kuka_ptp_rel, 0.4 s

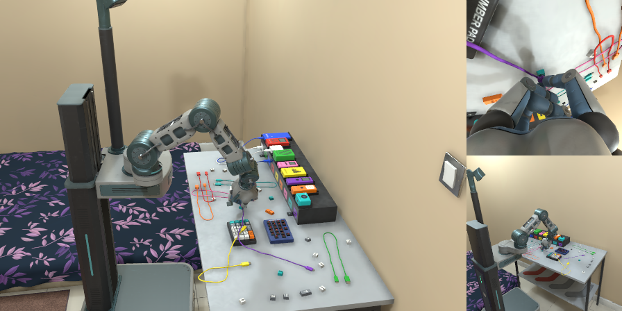R joints 74 -63 48 106 -36 30 -88, 468 -53 38, -4 53 -85, -6 85 53, 0, tips 0 21 128, 9 0 153, 0 -19 96, -9 0 153. Torso joints 587. Base. Camera 322 -1707 1115, 6 89 -46, 100 -6 2

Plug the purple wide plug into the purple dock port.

PTP_REL {A1 -0.14, A2 0.10, A3 0.98, A4 -0.19, A5 0.27, A6 -0.67, A7 -0.50}
